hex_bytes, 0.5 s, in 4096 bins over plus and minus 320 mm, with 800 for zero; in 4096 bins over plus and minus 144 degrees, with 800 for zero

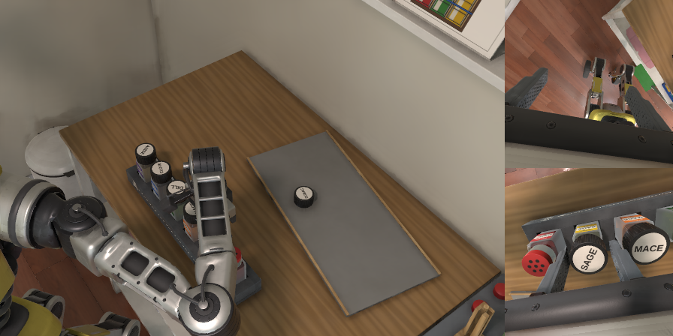R -87 1035 761, 0 100 0, -61 0 79, 57. L -662 804 1087, 0 100 0, 95 0 -31, 110. Base. Camera 1973, 0 74 67, 100 0 0

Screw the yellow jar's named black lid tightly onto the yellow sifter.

7FE7FF800802800594850800800800800800800000800800800
